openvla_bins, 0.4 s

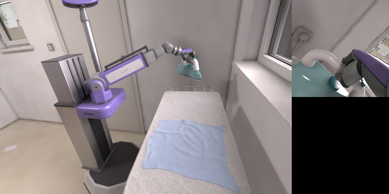R 338 -276 1071, 56 67 48, 77 -64 0, 5, tips 15 36 120, 23 59 122, 4 52 122, -12 52 118, -25 58 107. Camera 1337, -12 -89 -44

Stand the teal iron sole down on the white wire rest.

121 147 121 122 78 103 0 128 127 128 128 128 128 128 128 128 128 128 128 128 129 129
